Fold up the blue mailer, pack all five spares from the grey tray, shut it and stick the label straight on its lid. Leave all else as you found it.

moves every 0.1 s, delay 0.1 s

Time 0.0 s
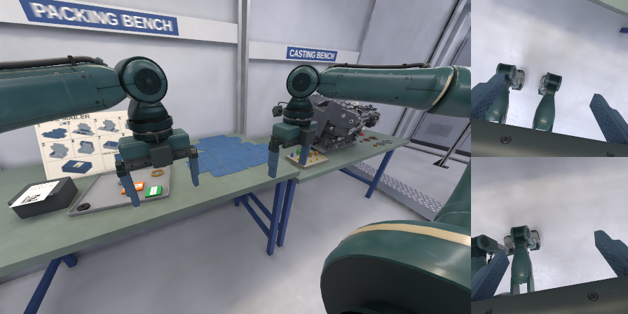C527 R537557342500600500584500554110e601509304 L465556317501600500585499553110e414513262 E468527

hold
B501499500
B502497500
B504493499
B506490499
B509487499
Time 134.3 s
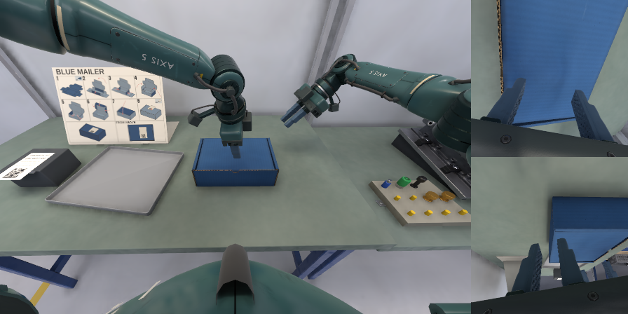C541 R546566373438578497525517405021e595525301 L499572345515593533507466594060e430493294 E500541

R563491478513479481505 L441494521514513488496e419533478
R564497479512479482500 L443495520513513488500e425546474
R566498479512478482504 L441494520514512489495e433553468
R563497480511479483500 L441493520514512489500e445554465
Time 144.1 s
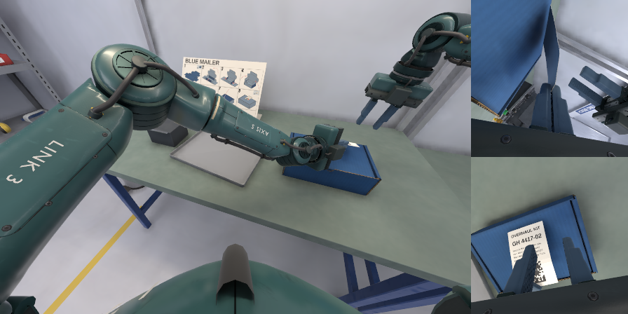C541 R597559356494599511589511456034e618515277 L580568342587523544510405529000e468519305 E500541

R472516508498492493500 L498514495e493516506
R480526505499494495500 L498515494e496516505
R490532502500497498500 L499514494
R497530501500499499500 L499512495
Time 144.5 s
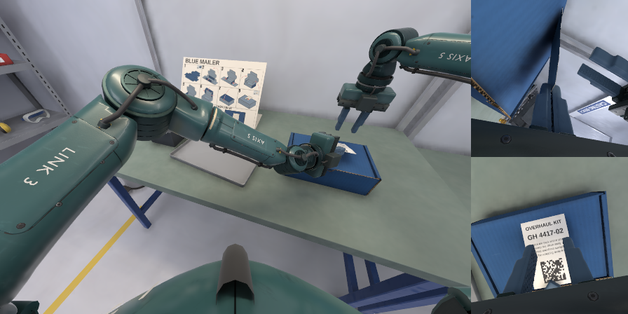C541 R586567358502600508594501466034e612514284 L579574340587523544510405529000e466525307 E500541

R499525500 L499510497
R500521500 L499506499
R501518499
R500513500
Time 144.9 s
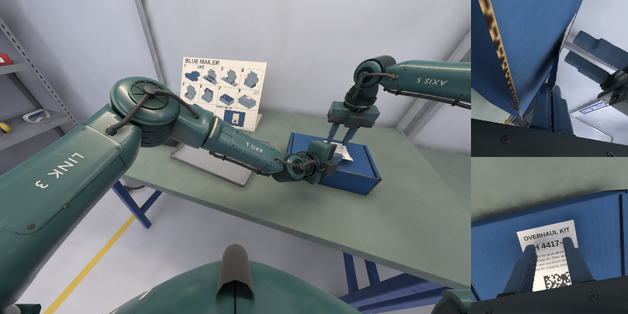C541 R585579359503600508594500466034e613518285 L579578339587523544510405529000e466528308 E500541

R500510500
R500508500500500500503
R500507500499500500503
hold
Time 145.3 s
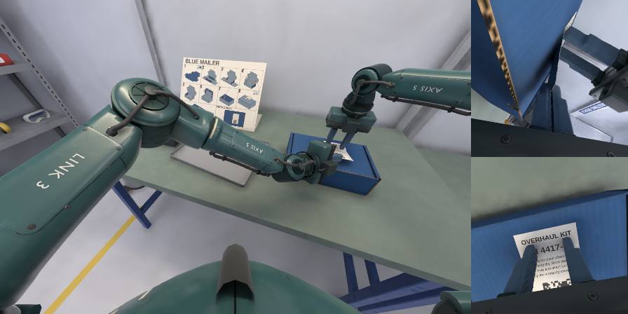C541 R585582359503600509594500466036e613520285 L579578339587522544510405529000e466528308 E500541

hold
hold
hold
L500499500500500500510
L499499499500500500511
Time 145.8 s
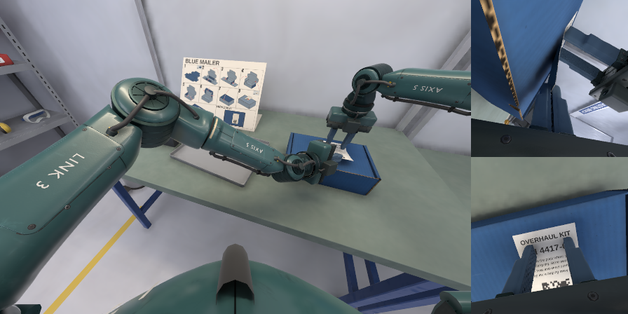C541 R585581359502600508594501466036e613520285 L579578339587523544510405529001e466528308 E500541

R499506501 L496499498
L491499497
L484499494
R499505500 L477498492
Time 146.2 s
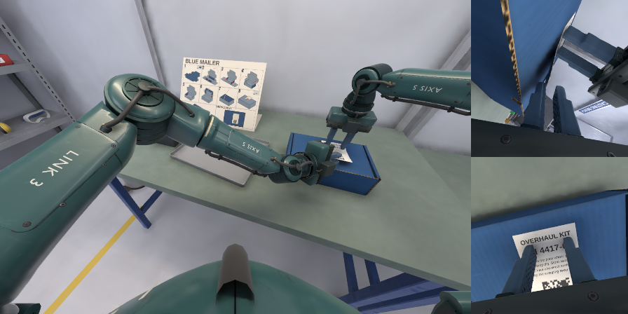C541 R585581359502600508594500466036e613520286 L576577338587522544510405529011e464527308 E500541

R499499500 L470494499
R498494496 L464489507499500500505
R493491483e507492489 L456484513
R490493472e512492482 L451482514500500500507
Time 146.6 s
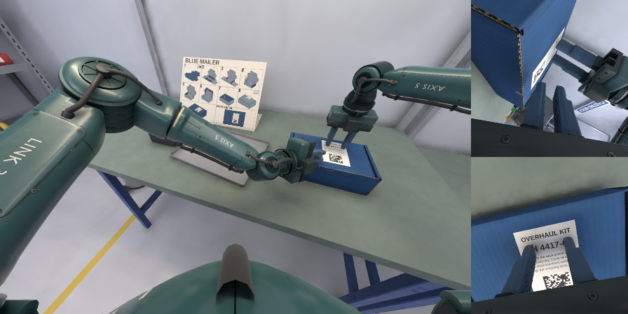C541 R584580357503600508594500466037e613519285 L561573337587523544510405530016e452522309 E500541

R492501478 L452483514
R497509490 L456485513
R499512497500500500500 L464488511
R500509499 L474492508
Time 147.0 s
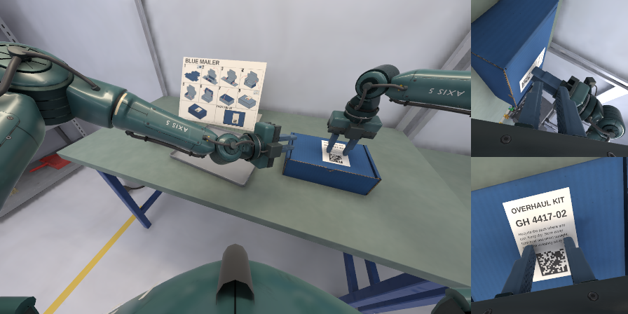C541 R582581349503600508594500466037e617518280 L541566343587523544510405529019e430518307 E500541

R500500499 L487496504
R499494496
R494489484
R490490473
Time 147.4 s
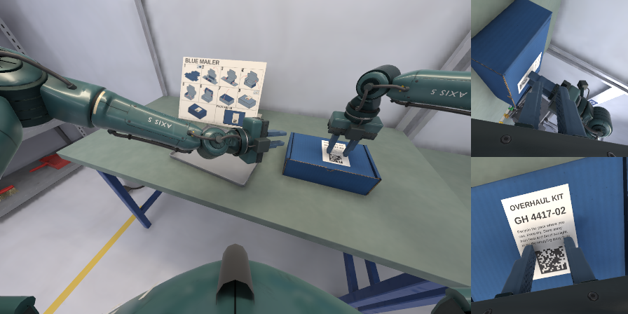C541 R581580347503600508594500466037e617518279 L536565345587523544510405529019e423518305 E500541

R492502478
R496513490
R499514497
R500510499
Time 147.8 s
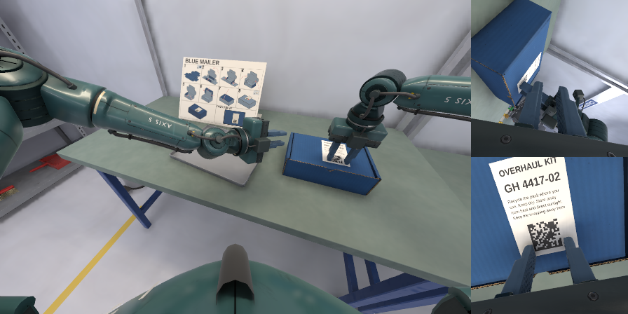C541 R578582340503600509594500466037e621519275 L536564345587523544510405529019e423518306 E500541

R500507499
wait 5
L501500501
hold
hold
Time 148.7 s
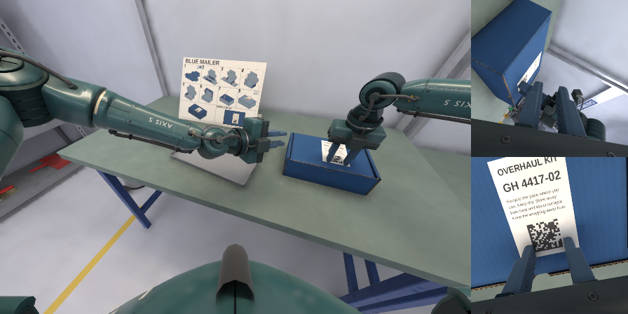C541 R578582340502600509594501466037e621519275 L536564345587523544510405529019e423518306 E500541

L500500501
hold
R501505499 L499499501500500500509
R501495500 L497496502
R503482500499500500506e499491497 L493491503500500500518
R511467496501501501500 L489486504
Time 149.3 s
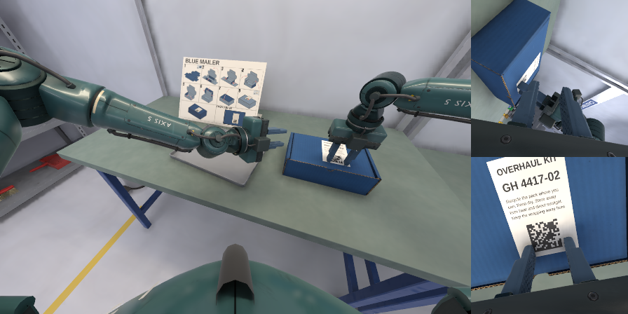C541 R578581339503600508594500466037e621519275 L535564345587523544510405529028e422517305 E500541

R522461490502503501513 L486483505500500500522
R534465483503505503500 L485481505
R542471478504506504513 L484480505500500501522
R546473475504506504500 L484480506
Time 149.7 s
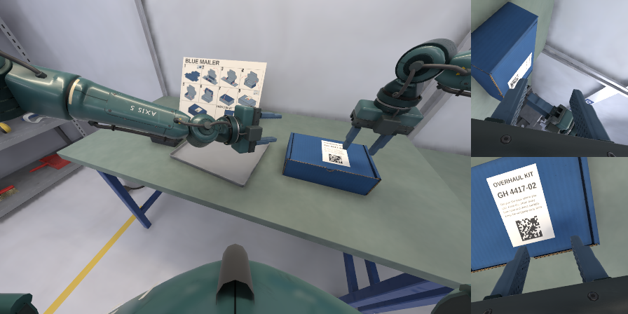C541 R588566335500599511593504462053e626518265 L529557347587523544510405529058e416514302 E500541

R546473475503505504513 L485482506500500500513
R544475476503505503500 L488485505
R541477478503506503507 L491489503
R534481482503505503500 L495494502
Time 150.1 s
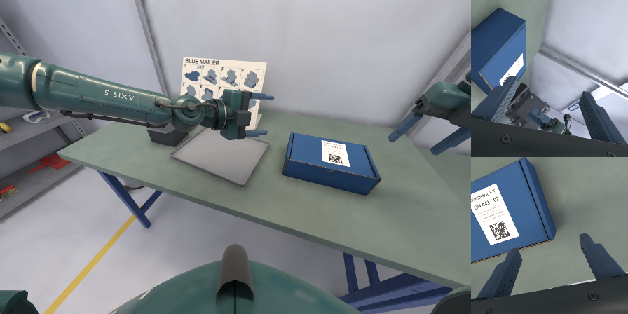C541 R608555324495598518589513455075e633528249 L523549350587523544510405529080e410510298 E500541

R524486488502503502500
R513493494
hold
hold
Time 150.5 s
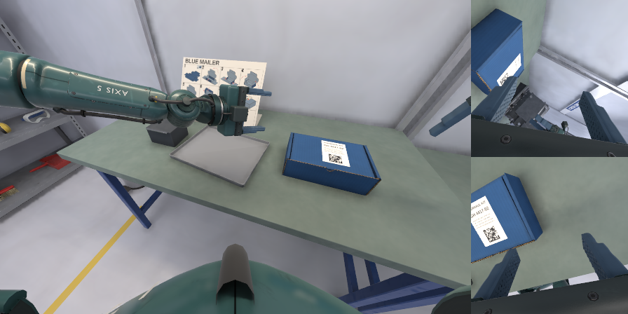C541 R618548319492597521586517452080e635533243 L522547350587523544510405529080e409510297 E500541

hold
hold
hold
hold
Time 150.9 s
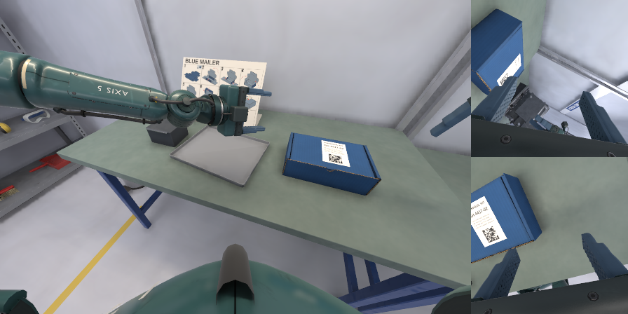C541 R619548319493597521586517451080e635533243 L522547350587523544510405529080e409510297 E500541

hold
hold
hold
hold
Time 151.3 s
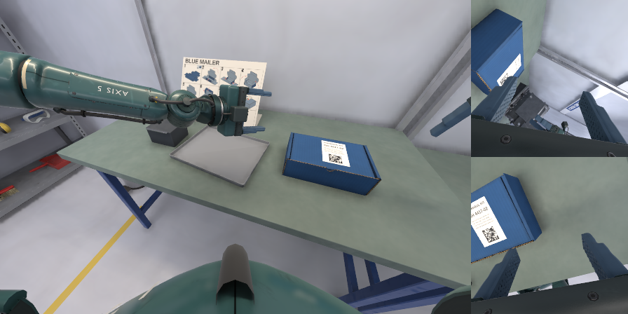C541 R619548319493597521586517451080e635533243 L522547350587523544510405529080e409510297 E500541

done
